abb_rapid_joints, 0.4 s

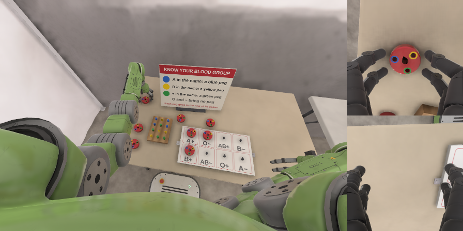R joints 60 -28 81 54 128 138 -22, 271 -527 109, 0 0 -100, 1 100 0, 126, tips 18 -74 147, 18 74 147, -18 74 147, -18 -74 147. L joints 11 32 29 27 146 106 -118, 627 305 29, -1 0 -100, 29 -96 0, 62, tips 18 39 146, 18 -39 146, -18 -39 146, -18 39 146. Torso joints 735. Base. Camera 98 10 766, 49 8 -87, 16 -99 0
T_ROB_R: MoveAbsJ [60.1,-27.7,81.5,54.0,127.6,138.0,-22.3], vmax, fine, tool0;
T_ROB_R: g_MoveTo 126.1;
T_ROB_R: Set_thumb [18.4,-73.9,146.7];
T_ROB_R: Set_index [18.4,73.7,146.7];
T_ROB_R: Set_middle [-18.4,73.7,146.7];
T_ROB_R: Set_ring [-18.4,-73.7,146.7];
T_ROB_L: MoveAbsJ [11.1,32.3,28.7,26.5,146.0,106.5,-118.1], vmax, fine, tool0;
T_ROB_L: g_MoveTo 62.2;
T_ROB_L: Set_thumb [18.1,38.8,146.0];
T_ROB_L: Set_index [18.4,-39.4,146.5];
T_ROB_L: Set_middle [-18.4,-39.1,146.5];
T_ROB_L: Set_ring [-18.4,39.0,146.3];
Set_torso [734.9];
Set_base [0.0,0.0,0.0];

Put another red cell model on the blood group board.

T_ROB_L: MoveAbsJ [11.0,33.4,26.1,26.2,147.4,103.6,-116.7], vmax, fine, tool0;
T_ROB_L: g_MoveTo 62.4;
T_ROB_L: Set_thumb [18.1,38.9,146.0];
T_ROB_L: Set_index [18.4,-39.7,146.5];
T_ROB_L: Set_middle [-18.4,-40.0,146.5];
T_ROB_L: Set_ring [-18.4,38.8,146.3];
